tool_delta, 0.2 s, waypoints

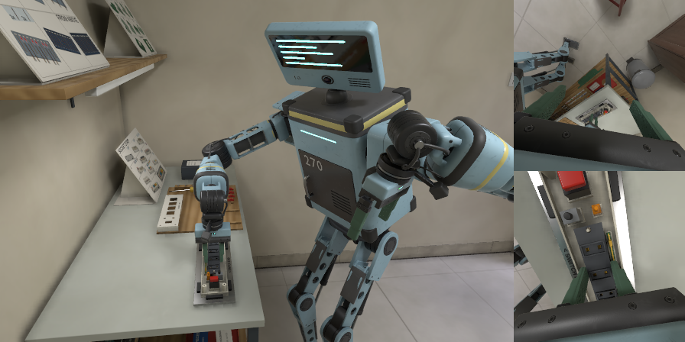R -132 675 973, 0 100 0, -99 0 -12, 39. L 242 352 639, -17 97 19, -74 0 -67, 110. Base. Camera 715, 1 35 94, 100 -2 0

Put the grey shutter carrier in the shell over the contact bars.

R500500501500500500510 L500500500 B500500500
